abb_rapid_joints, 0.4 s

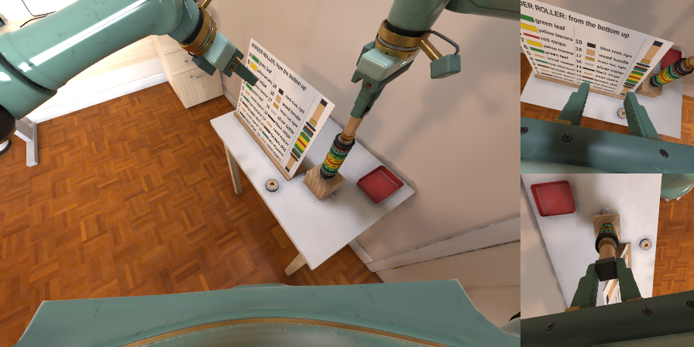R joints 116 49 -102 105 -112 108 164, 479 -237 1045, 0 0 -100, -59 80 0, 25. L joints 91 28 -73 94 101 -75 -152, 580 12 1069, 35 -55 -76, -84 -54 0, 48. Torso joints 309. Base. Camera 147 -3 1330, 53 -2 -85, -5 -100 0
T_ROB_R: MoveAbsJ [116.4,48.6,-101.8,105.0,-112.4,107.8,164.1], vmax, fine, tool0;
T_ROB_R: g_MoveTo 25.1;
T_ROB_L: MoveAbsJ [91.2,28.5,-73.2,94.3,100.7,-74.9,-152.0], vmax, fine, tool0;
T_ROB_L: g_MoveTo 48.5;
Set_torso [308.9];
Set_base [0.0,0.0,0.0];

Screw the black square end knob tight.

T_ROB_R: g_MoveTo 42.1;
